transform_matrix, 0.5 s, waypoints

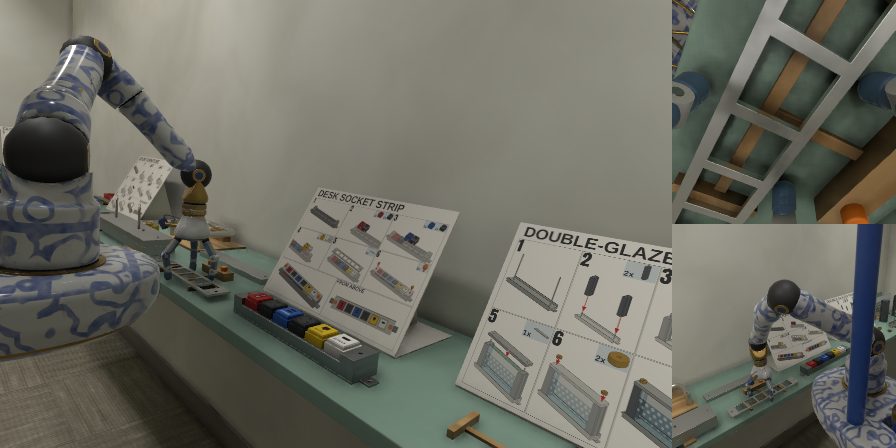R 351 298 18, 0 0 -100, 98 21 0, 98, tips 0 -57 147, 49 28 147, -49 29 147. Base. Camera 92 -790 338, 53 84 -15, 85 -52 10
matrix: -0.206 0.979 -0.002 0.351 0.979 0.206 0.000 0.298 0.000 -0.002 -1.000 0.018; gripper: 0.098; thumb: 0.000 -0.057 0.147; index: 0.049 0.028 0.147; middle: -0.049 0.029 0.147
base: 0.000 0.000 0.000

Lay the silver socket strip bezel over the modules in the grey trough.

matrix: -0.206 0.978 -0.002 0.351 0.978 0.206 0.000 0.298 0.000 -0.002 -1.000 0.018; gripper: 0.082; thumb: 0.000 -0.051 0.147; index: 0.041 0.024 0.147; middle: -0.042 0.024 0.147
